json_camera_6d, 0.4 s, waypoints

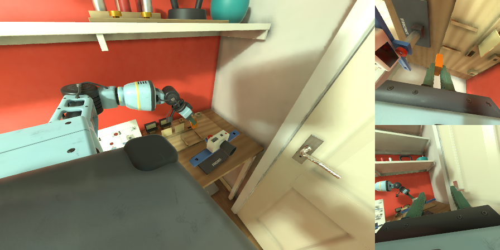R 365 286 208, 5 -86 51, 100 4 -3, 62. L 29 -19 699, 51 55 66, -49 -45 75, 15. Base. Head 51 39. Camera 616, 0 -78 -63
{"right": {"position": [0.365, 0.286, 0.208], "rotation": [-0.008, -0.506, -0.862, 0.999, 0.040, -0.032], "gripper": 0.062}, "left": {"position": [0.029, -0.019, 0.699], "rotation": [-0.704, 0.709, -0.041, -0.492, -0.446, 0.747], "gripper": 0.015}, "base": [0.000, 0.000, 0.000], "head": [0.889, 0.676]}

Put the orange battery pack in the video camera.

{"right": {"position": [0.366, 0.286, 0.209], "rotation": [-0.008, -0.507, -0.862, 0.999, 0.040, -0.032], "gripper": 0.062}, "left": {"position": [0.101, 0.001, 0.554], "rotation": [-0.744, 0.647, -0.165, -0.574, -0.494, 0.653], "gripper": 0.000}, "base": [0.000, 0.000, 0.001], "head": [0.889, 0.676]}
